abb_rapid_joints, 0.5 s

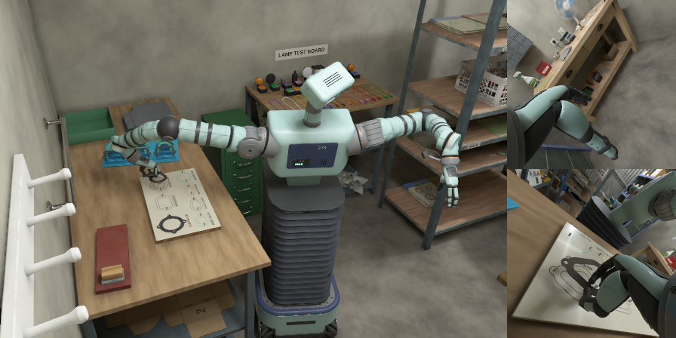R joints 6 108 -119 63 -13 112 -59, -52 -652 56, -3 3 -100, 12 99 2, 3, tips 15 27 91, 15 48 92, 5 38 54. L joints -49 70 70 133 108 -76 38, 322 458 178, 0 0 -100, -100 0 0, 81, tips 13 10 103, 18 -89 104, 3 -89 105. Torso joints 168. Base. Camera 1547 -346 1126, -84 7 -54, 8 100 1
T_ROB_R: MoveAbsJ [5.5,108.5,-118.8,62.6,-12.6,112.2,-59.2], vmax, fine, tool0;
T_ROB_R: g_MoveTo 3.4;
T_ROB_R: Set_thumb [14.9,26.9,90.6];
T_ROB_R: Set_index [15.3,48.2,91.9];
T_ROB_R: Set_middle [5.4,37.5,54.3];
T_ROB_L: MoveAbsJ [-48.8,70.5,70.3,132.9,108.3,-76.4,38.1], vmax, fine, tool0;
T_ROB_L: g_MoveTo 80.6;
T_ROB_L: Set_thumb [12.7,10.3,103.3];
T_ROB_L: Set_index [17.8,-89.0,104.3];
T_ROB_L: Set_middle [3.4,-89.5,105.3];
Set_torso [168.4];
Set_base [0.0,0.0,0.0];

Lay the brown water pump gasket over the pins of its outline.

T_ROB_R: MoveAbsJ [4.8,106.0,-118.9,61.4,-10.7,110.7,-59.5], vmax, fine, tool0;
T_ROB_R: g_MoveTo 0.0;
T_ROB_R: Set_thumb [15.3,31.8,88.5];
T_ROB_R: Set_index [15.9,44.1,89.8];
T_ROB_R: Set_middle [5.4,37.0,54.6];
Set_base [-0.1,0.0,0.0];
